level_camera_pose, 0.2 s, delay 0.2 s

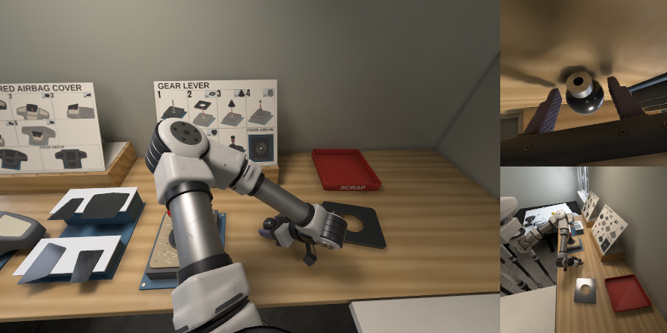R 64 555 384, -50 68 53, -73 0 -68, 64. Base. Camera 576, 0 63 77, 100 0 0
R516639346450568553427500432064 B500500500

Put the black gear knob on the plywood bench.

R517638345484597517427499432064
